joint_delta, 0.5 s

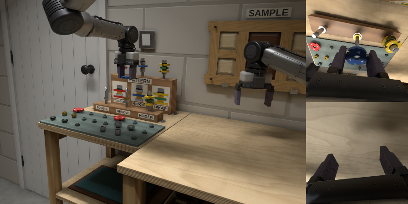R joints -13 8 -32 122 0 -106 32, 250 -99 129, 0 0 -100, 0 -100 0, 94. L joints 20 54 -39 101 54 -84 7, 435 385 177, 0 0 -100, -40 -92 0, 47. Torso joints 774. Base. Camera -631 189 325, 97 7 -24, 8 -100 3

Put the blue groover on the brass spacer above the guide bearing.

L483458477418463561469490 B500500500
